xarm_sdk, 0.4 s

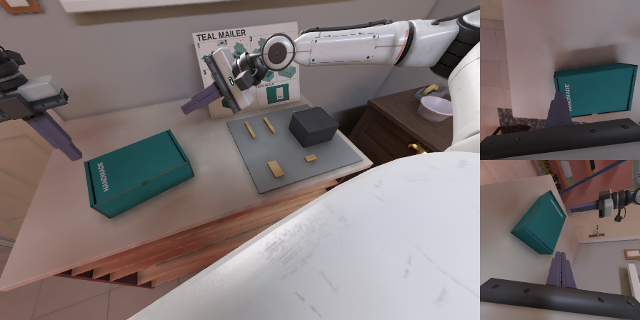R 551 -126 1050, 48 69 -54, 59 20 78, 0. L 586 166 1002, -14 0 -99, 5 -100 0, 0. Base. Head -31 52. Camera 135 -39 1333, 53 -32 -78, -51 -86 0
right.set_servo_cartesian([550.8, -126.2, 1049.8, 124.9, -18.3, 133.0])
right.set_gripper_position(2)
left.set_servo_cartesian([586.0, 166.2, 1002.0, -179.7, 8.1, 3.0])
left.set_gripper_position(0)
base.move(0.0, 0.0, 0.0)
head.move(-30.9, 51.5)

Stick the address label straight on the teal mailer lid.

right.set_servo_cartesian([539.7, -41.9, 1033.4, 110.0, -18.9, 159.0])
right.set_gripper_position(7)
left.set_servo_cartesian([586.0, 166.3, 1002.0, -179.8, 8.2, 3.0])
